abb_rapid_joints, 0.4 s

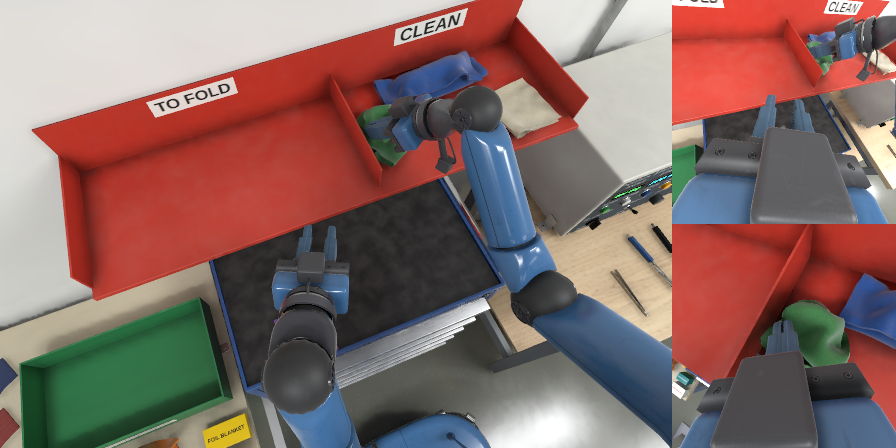R joints -5 50 79 21 -86 -22, 786 -71 368, 61 42 -67, 56 -83 0, 2. L joints -2 26 138 22 -99 -6, 580 118 443, 82 -40 -40, -43 -90 1, 24. Torso joints 844. Base. Camera 336 178 991, 42 -15 -90, -37 -93 -2
T_ROB_R: MoveAbsJ [-5.1,50.4,79.0,21.2,-85.8,-22.0], vmax, fine, tool0;
T_ROB_R: g_MoveTo 1.7;
T_ROB_L: MoveAbsJ [-1.6,26.1,137.8,22.2,-99.0,-6.2], vmax, fine, tool0;
T_ROB_L: g_MoveTo 24.4;
Set_torso [844.4];
Set_base [0.0,0.0,0.0];

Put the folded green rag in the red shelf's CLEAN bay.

T_ROB_R: MoveAbsJ [-5.1,50.3,79.2,21.2,-85.8,-22.0], vmax, fine, tool0;
T_ROB_R: g_MoveTo 15.7;
Set_base [0.1,-0.2,0.0];
